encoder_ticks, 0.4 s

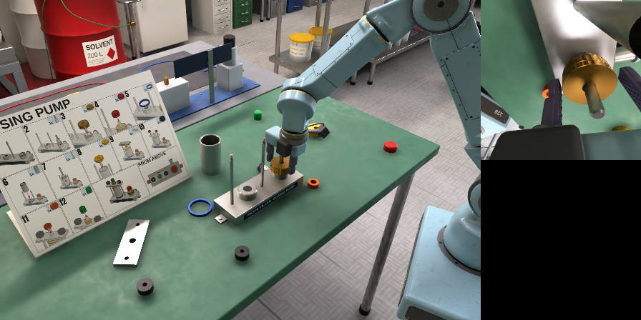R joints 15 30 26 113 -29 46 -62, 515 44 69, 1 3 -100, 95 -33 0, 64. Torso joints 516. Base. Camera 241 816 693, 38 -71 -59, -88 -48 0
2214,2386,2339,3339,1718,2576,1342,64,516,0,0,2048

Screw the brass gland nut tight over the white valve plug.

2339,2421,2470,3333,1589,2618,823,64,516,0,0,2048
